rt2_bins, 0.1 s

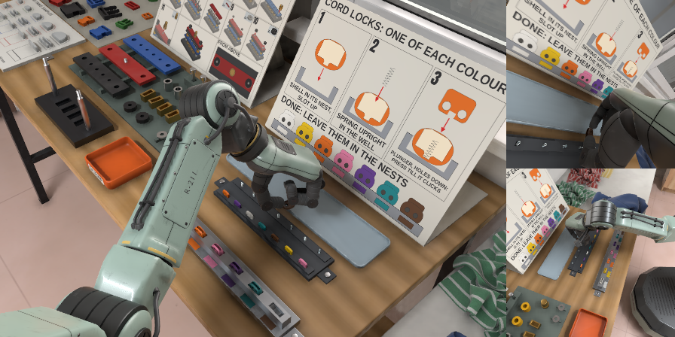R 717 -7 32, -11 -11 -99, 68 -73 1, 7, tips 22 37 129, 24 73 130, 8 53 84, -14 50 74. Base. Camera 162 -255 713, 62 36 -70, 49 -87 -1

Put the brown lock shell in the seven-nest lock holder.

0 117 124 130 139 114 111 246 128 128 128 128 128 128 128 128 128 128 128 128 128 128 128
